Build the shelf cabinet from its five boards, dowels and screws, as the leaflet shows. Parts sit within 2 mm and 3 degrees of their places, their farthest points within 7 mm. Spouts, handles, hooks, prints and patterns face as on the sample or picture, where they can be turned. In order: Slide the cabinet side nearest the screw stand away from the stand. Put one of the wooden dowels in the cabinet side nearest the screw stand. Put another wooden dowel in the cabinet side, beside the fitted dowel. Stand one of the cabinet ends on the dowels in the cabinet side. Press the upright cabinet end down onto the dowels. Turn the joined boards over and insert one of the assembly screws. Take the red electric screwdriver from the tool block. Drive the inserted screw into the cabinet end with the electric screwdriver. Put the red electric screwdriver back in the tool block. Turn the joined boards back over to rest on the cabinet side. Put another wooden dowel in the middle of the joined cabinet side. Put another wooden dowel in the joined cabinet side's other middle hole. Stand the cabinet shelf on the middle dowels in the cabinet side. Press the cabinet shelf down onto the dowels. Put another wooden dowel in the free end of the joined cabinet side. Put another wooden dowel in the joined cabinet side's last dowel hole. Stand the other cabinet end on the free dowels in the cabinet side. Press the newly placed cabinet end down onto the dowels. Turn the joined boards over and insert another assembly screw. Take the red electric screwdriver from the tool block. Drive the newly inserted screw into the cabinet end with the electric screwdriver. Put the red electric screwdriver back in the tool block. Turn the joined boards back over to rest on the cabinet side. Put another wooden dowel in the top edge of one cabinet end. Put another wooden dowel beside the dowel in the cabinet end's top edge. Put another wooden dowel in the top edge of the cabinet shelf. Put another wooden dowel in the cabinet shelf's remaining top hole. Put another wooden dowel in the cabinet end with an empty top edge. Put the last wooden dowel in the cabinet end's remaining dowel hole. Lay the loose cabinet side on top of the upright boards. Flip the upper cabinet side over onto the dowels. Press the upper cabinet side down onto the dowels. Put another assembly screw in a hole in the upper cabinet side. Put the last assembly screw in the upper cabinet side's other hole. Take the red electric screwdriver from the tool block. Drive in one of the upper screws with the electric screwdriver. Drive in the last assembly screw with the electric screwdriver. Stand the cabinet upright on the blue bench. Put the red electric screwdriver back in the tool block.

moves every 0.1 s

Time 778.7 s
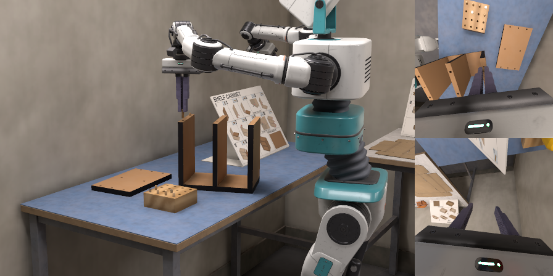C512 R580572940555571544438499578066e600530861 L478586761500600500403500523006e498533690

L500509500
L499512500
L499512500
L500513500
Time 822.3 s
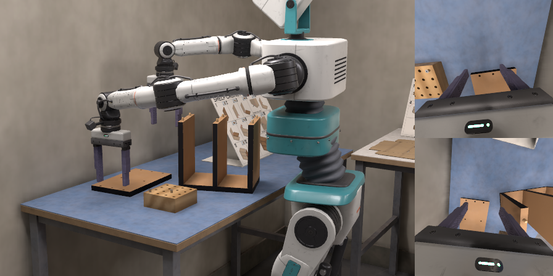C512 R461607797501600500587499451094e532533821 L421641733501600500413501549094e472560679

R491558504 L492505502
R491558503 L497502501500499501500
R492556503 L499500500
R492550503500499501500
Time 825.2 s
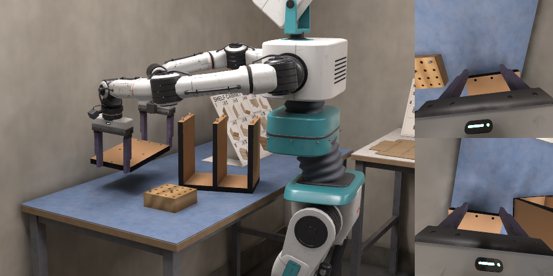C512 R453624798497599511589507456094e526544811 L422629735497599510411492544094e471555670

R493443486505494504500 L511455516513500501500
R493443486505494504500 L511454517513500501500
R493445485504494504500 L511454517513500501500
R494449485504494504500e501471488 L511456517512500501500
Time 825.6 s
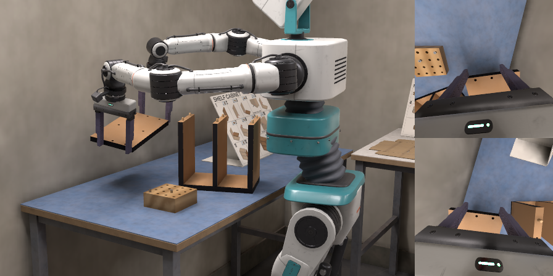C512 R451597798493597525591517463094e526531809 L424610735492597524409483537094e471550658

R495459485503495503500 L510464517511501501500
R496472484501496502500 L509472516509502500500
R496487485 L507482516
L507489516
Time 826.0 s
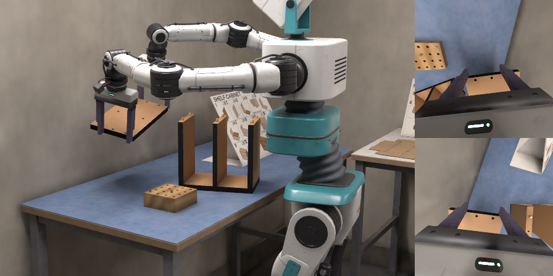C512 R451586798491595530592519465094e527524805 L424603736491595529408480535094e472548654

hold
hold
B499500501
B490500505
B476500511
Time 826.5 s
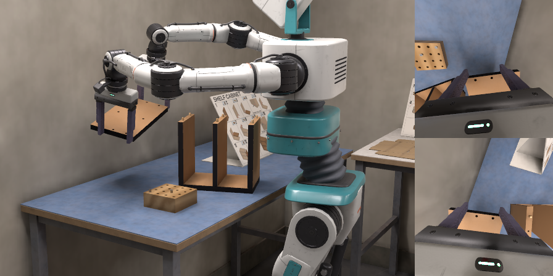C512 R451587797492595530592519466094e528524804 L425603735491595529408481534094e474548653

R499499483 B464499517
B463499518
B472500513
hold
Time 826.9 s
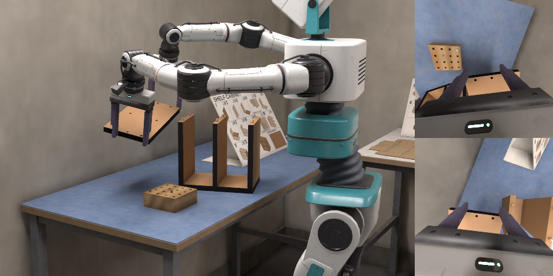C512 R462585784489595530593520471094e537524796 L439602721489595529407480530094e491548642

hold
hold
hold
hold
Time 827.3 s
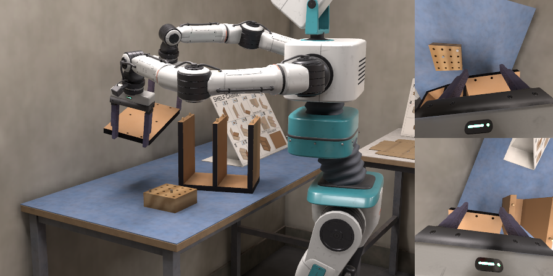C512 R461586785490595530594519470094e537524796 L438603721489595529407481530094e491548642

hold
hold
hold
hold
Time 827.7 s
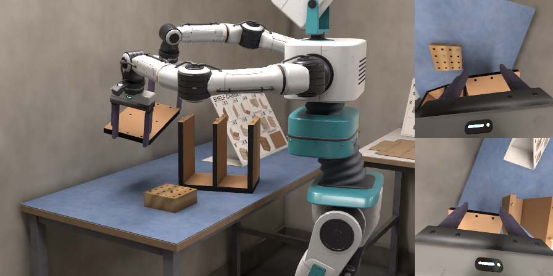C512 R462586785490595530594519470094e537524796 L438603721489595529407480530094e491548642

R503493482495503502500 L502482516503509500500
R511485479494509501500 L498472518502515499500
R520481477493514501500 L500466522501520499500
R528482476492517502500 L504466525500523499500
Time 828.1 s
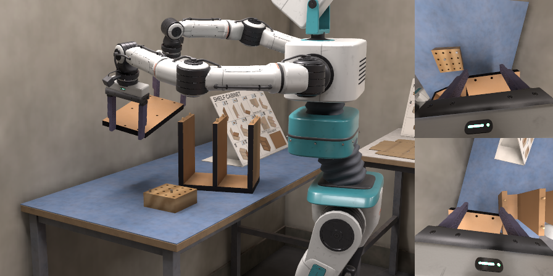C512 R468581782495596528588518456094e538520797 L435596722494596527412482544094e489544649

R536487476492519502500 L512472529499525498500
R542494476492520503500e516487525 L521479533499526498500
R544499476492520504500e519488528 L528484535499526498500
R545501476492520504500e519491527 L533488536499526498500
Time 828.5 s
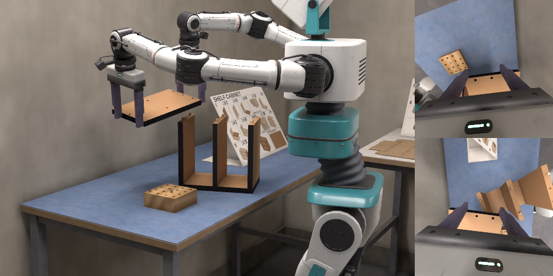C512 R488577777502598522569514429094e546515808 L438588729501598520431486571094e489539663

R543502477492520504500e518493525 L537490538499526498500
R541503477492521505500e518494522 L539490539499526498500
R538502476493521506500e518494519 L541490540498526498500
R535501477493521506500e517494516 L543491540498526498500
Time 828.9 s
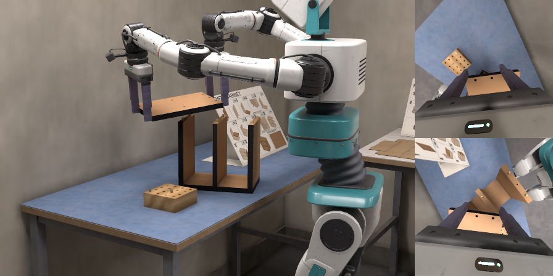C512 R510579769506599514542510410094e554512818 L447586740504599512458491590094e490536674

R532501477494521507500e516492513 L546492539498526497500
R529501478494521508500e515491509 L548493539498526497500
R526500480495521508500 L551493539498526497500
R523500481496521508500 L552493538498526498500
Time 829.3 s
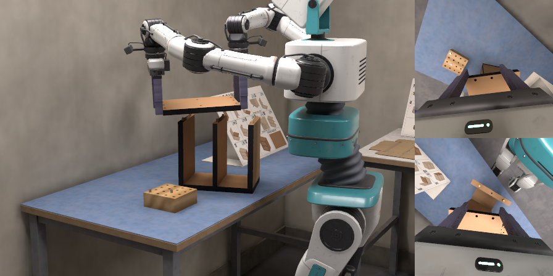C512 R529581761505600506510505401094e561508823 L460583753503600505490495599094e493533686

R519500483496521508500 L553494536497525498500
R514500485497519508500 L552496532497524497500
R505502490498514508500 L544501523497519496500
R496505495499508507500 L534505513498513495500e506499513
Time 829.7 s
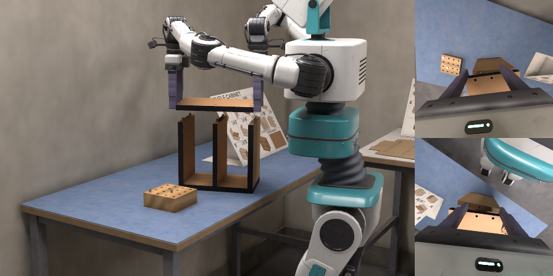C512 R542583754502600501482501402094e565505824 L473582766499600501518499598094e498532696

R489503499 L525505506
R486499502500501505500 L521502502
hold
hold
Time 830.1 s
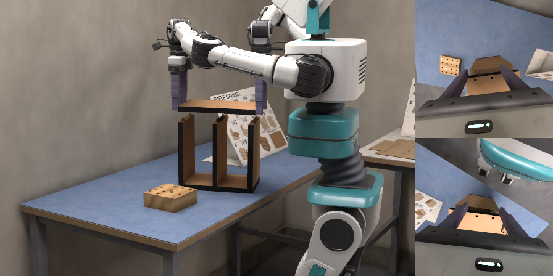C512 R544585753502600500479501402094e565505824 L475583767498600501521500598094e498531697

R484502502 L519506501
R484507502e499499498 L519511501
R484508502 L518512501
R484505502 L518509500
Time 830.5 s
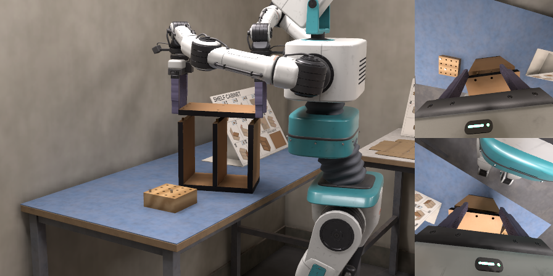C512 R544588753502600500479501402094e564505824 L475586767498600501521500598094e498533696

R484502503 L519505500499504494500
hold
hold
hold
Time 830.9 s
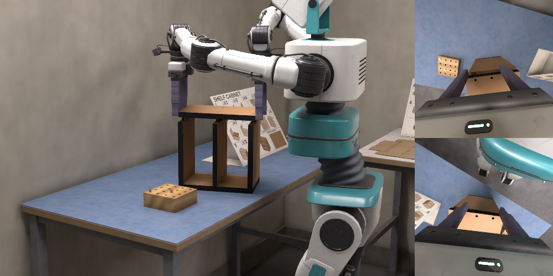C512 R544590753502600500479501402094e564506824 L475588767498600500521500598094e497534696

R490497501501501505500 L512501502499504495500
R496497500501501504500 L506501503499503496500
R503498499500501502500 L499501503500502497500
R509498497 L492498503500501499500
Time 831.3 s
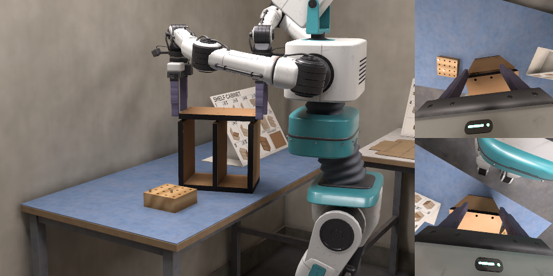C512 R545589753500600500477500403094e564506824 L475589769500600500523499597094e498534698

R510492498500500500500 L491491501
R505485500 L496484501500500500460
R499479504500497500500 L499479501500500500460
R495478509500494500500 L500479500500500500460
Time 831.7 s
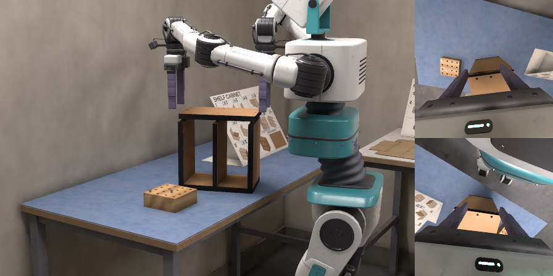C512 R546583753500600500479500402094e567504825 L473583769500600500523500597094e501531701

R489485520500487499500 L500487500
R483492530501480500500e512514519 L500496500500500500471
R478496538501475500500e513519521
R475496542500471500500e514522522
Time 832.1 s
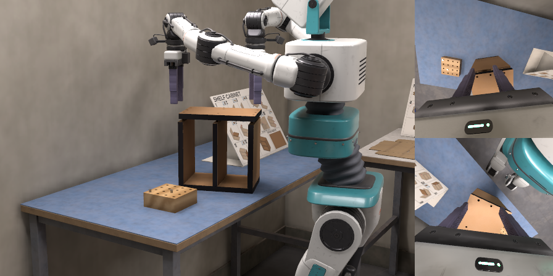C512 R538578768501600500513500401094e572510833 L473579769500600500523500597050e502529702

R474496544500470500500e513521519
R474495545501470500500
R474495544501469501500
R473496544501469501500
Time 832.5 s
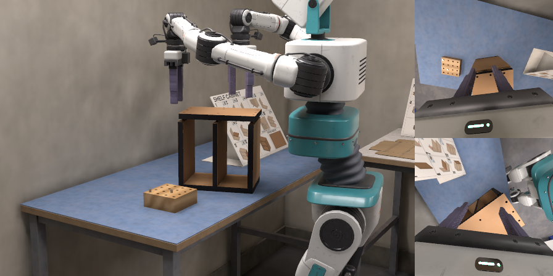C512 R527576787500600499556499417094e578519840 L473579769500600500523500597050e502529702

R473495545501470501500
R474495544501470501500
R475496542501471501500e501505502
R476496538501474501500
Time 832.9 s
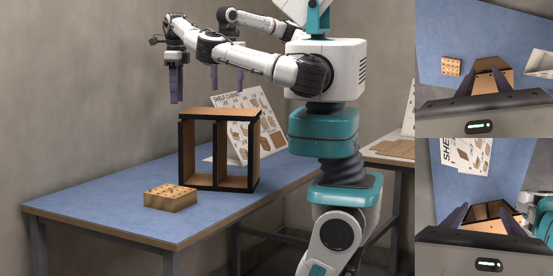C512 R516574806500600499586499449094e579524843 L473579769500600500523500597050e502529702

R482496529501480501500
R488498519501487501500
R494499509501494501500 L500500500
R498500502501498500500
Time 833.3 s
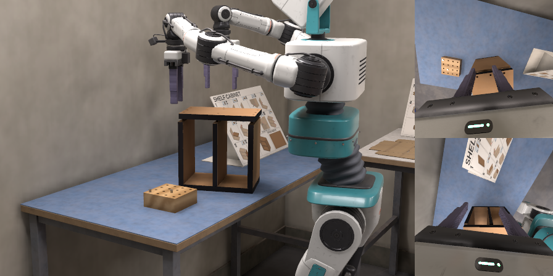C512 R512573814500600500594500465094e578525843 L473579769500600500523500597050e502529702

hold
hold
hold
hold
B498500497
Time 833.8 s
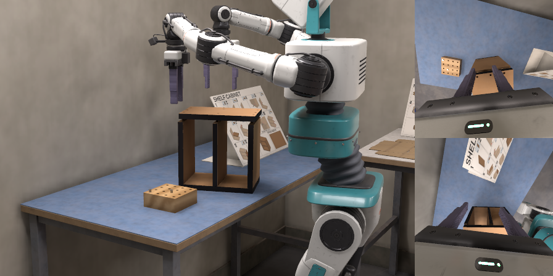C512 R512573814500600500594500465094e578525842 L473579769500600500523500597050e502529702

B491500487
B482500472
B473501458
R503498501 L503499501 B465502447
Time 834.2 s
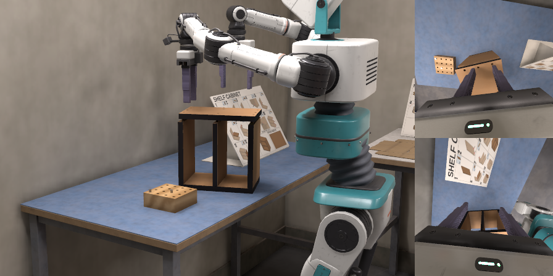C512 R530573818500600500590500456094e595525841 L487579778500600500532500595050e508529707

B458502438
L501499500 B455503432
R502500500 B453503429
B453503430
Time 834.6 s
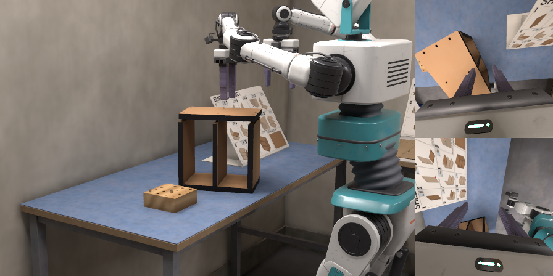C512 R572573821500600500578500438094e639525830 L522579791500600500552500586050e526529717

B456503433
B460503439
R498500500 B466502448
B474501460
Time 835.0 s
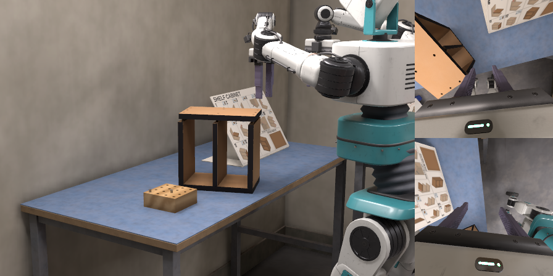C512 R607573817500600500566500425094e677525813 L552579796500600500566500575050e545529723

B482500473
R498501500 B492500487
R497501500 L497501500
hold
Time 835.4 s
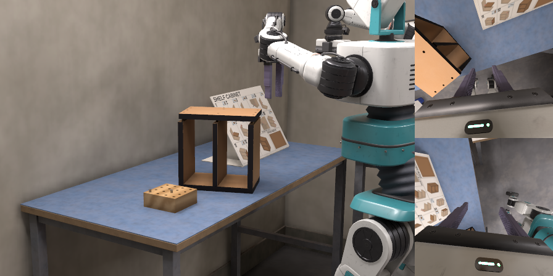C512 R613573815500600500563500423094e686525807 L558579796500600500569500573050e549529723

hold
hold
hold
hold
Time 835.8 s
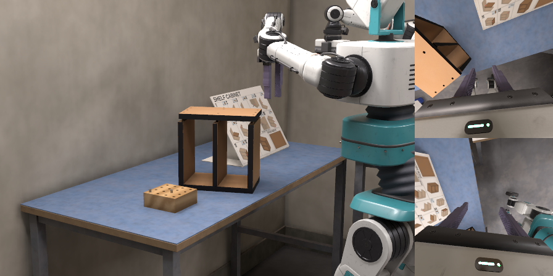C512 R613573815500600500563500423094e685525807 L558579796500600500569500573050e549529723

hold
B505500496
B515500487
B528499475
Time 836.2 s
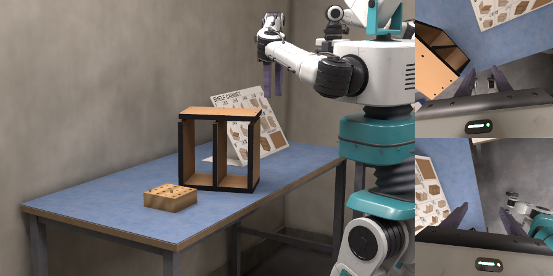C512 R614573817500600501562500422094e686525808 L558579799500600501570499572050e548529727

L499502503 B541499464
R501501502 B551498456
B557497450
L501500501 B559497447
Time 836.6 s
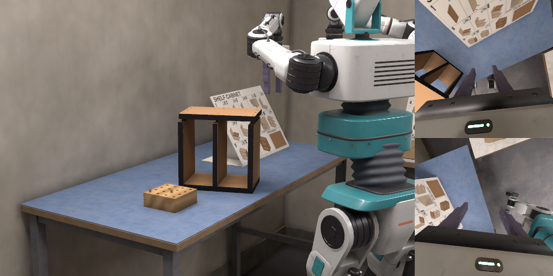C512 R620573840500600500549500413094e689525818 L562579831500600500580500560050e542529756

B559497447
B557497449
B551498455
L500500499 B541499463
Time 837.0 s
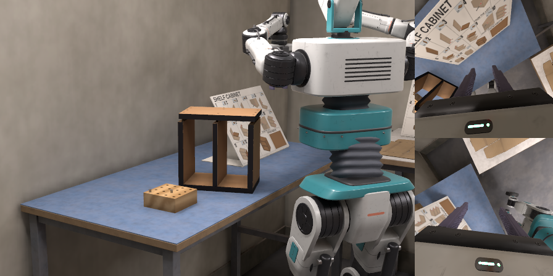C512 R630573861500600500536500407094e695525829 L571580861500600500588500548050e540529791

B529499473
R500499498 B517499484
R499499499 L499499498
L499499499
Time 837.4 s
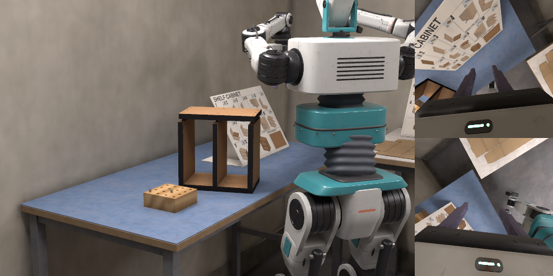C512 R633573867500600500532500405094e697525833 L574580868500600500590500544050e541529803

hold
hold
hold
hold
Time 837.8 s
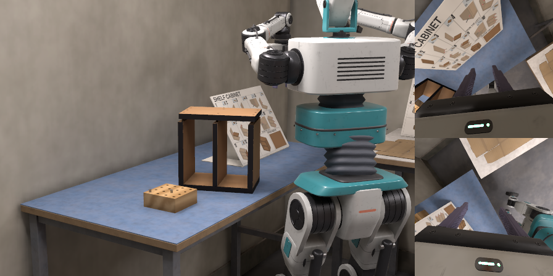C512 R633573866500600500532500405094e697525833 L574579868500600500590500544050e540529803

hold
hold
B500500504
B500500511
B501500521
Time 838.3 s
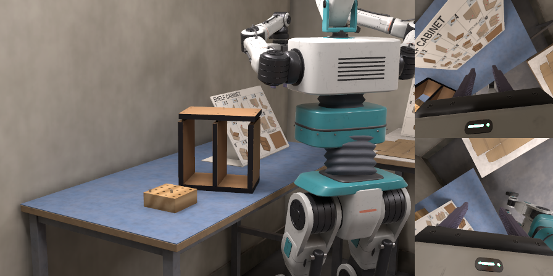C512 R630573867500600500534500406094e696525834 L571579867500600500589500546050e539529802

R499500500 L499500500 B502500530
B503500539
R499500500 L499500500 B503500547
R499500500 B504500555
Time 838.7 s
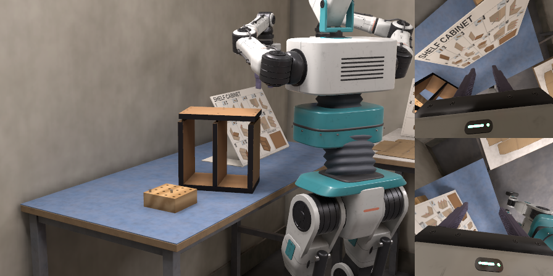C512 R612573869500600500546500411094e683525845 L554579862500600500582500557050e532529794

L499500499 B504500561
R499500500 B504500567
B504501571
B505501575
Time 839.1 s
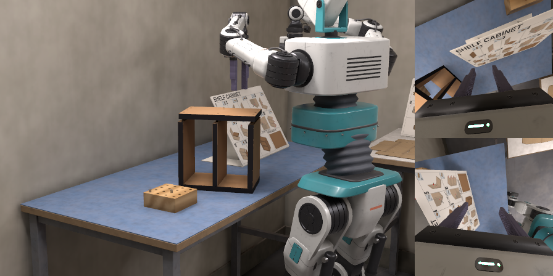C512 R586573869500600500562500421094e658525859 L531579851500600500570500571050e520529778

B505500577
R499500500 B505500579
B505500579
B505501578
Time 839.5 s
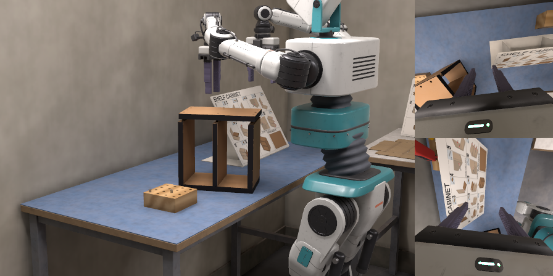C512 R550573859501600500581500441094e626525868 L501579827500600500548499588050e511529757

B505501575
B504500572
B504500568
B504500563
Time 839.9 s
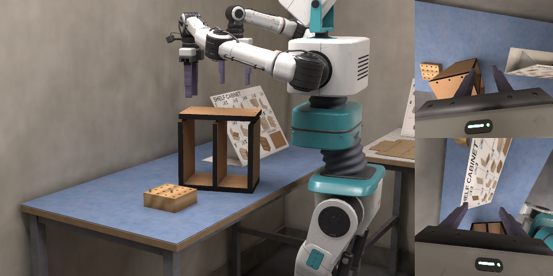C512 R526573846500600500591500458094e594525870 L485579805500600501530499595050e508530736

B504500557
B503500550
R501500501 B502500541
B502500533
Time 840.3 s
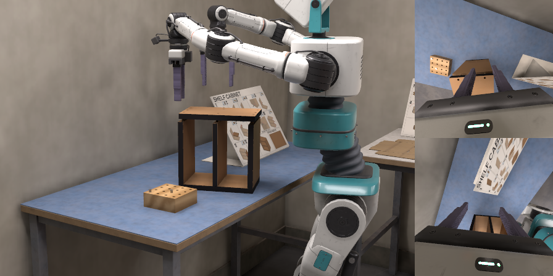C512 R508573832500600501596500474094e573525867 L474579784500600501514499599050e509530721

R501500501 L501500501 B502500524
B501500515
R501500501 L500500502
hold
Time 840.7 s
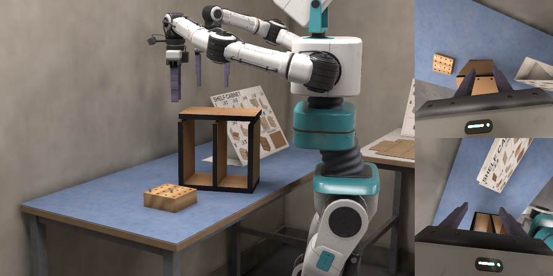C512 R504573829500600501597500477094e566525866 L472579780500600501510499600050e510530717

hold
L500500499
hold
hold
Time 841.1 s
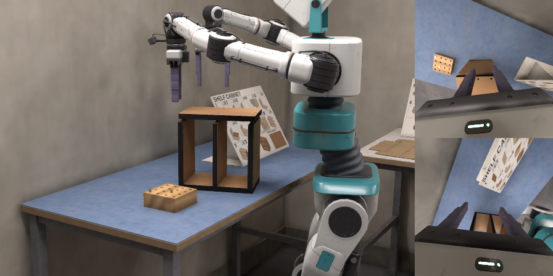C512 R505573829500600500597500477094e567525866 L472579780500600500510500599050e510529717

hold
L502500497502495499500
L504500493505490497500
L506500488508484495500
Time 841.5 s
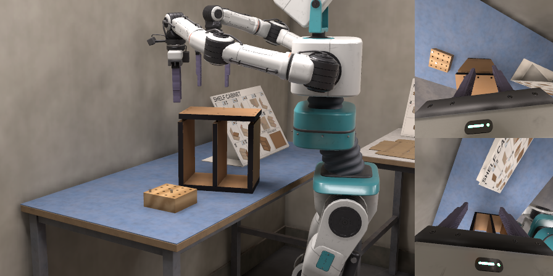C512 R505573829500600500597500477094e567525866 L473579778502600506499494600050e507530712

L508500485510478494500
L509499483511475493500
L509499483512474492500
L509499482512474490500e494514453
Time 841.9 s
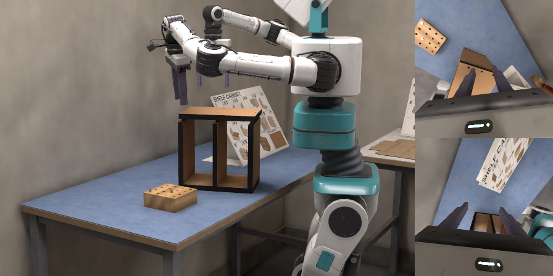C512 R505573829500600500597500477094e567525866 L477579770507597525461480590050e502537691

L509499482511474489500e499514453
L510498482511475487500e502516455
L510499482510476486500e505517457
L509498482510476485500
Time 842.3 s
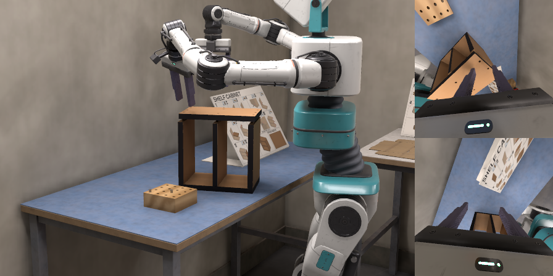C512 R504573829500600500597500477094e567524866 L481578762511589544426478564050e502543670

L509499482510477484500
L509498482510478482500
L509497482510478481500
L509497481509479480500
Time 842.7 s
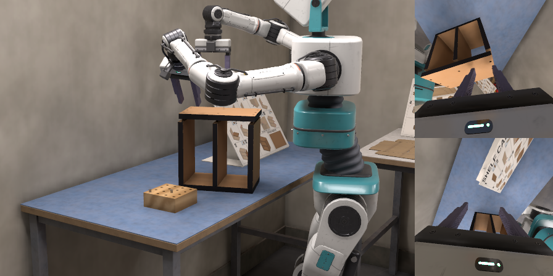C512 R504573829500600500597500477094e567524866 L485577755515579560407491535050e508551653

L509498481509481479500
L509498482509482479500
L510499483509482478500e524508467
L512500485508483477500
